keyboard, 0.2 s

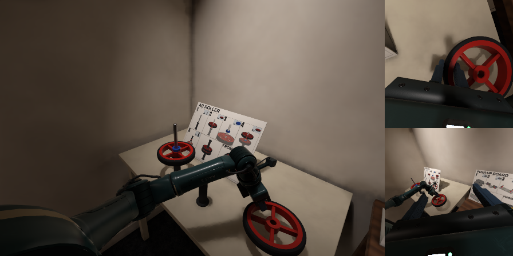R 387 73 -53, 7 22 97, 100 -2 -6, 110. L 230 470 406, 43 90 6, 14 0 -99, 24. Base. Head 33 25. Camera 547, 0 42 91, 100 0 0

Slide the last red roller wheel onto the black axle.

L> a2 r5 w1 x23
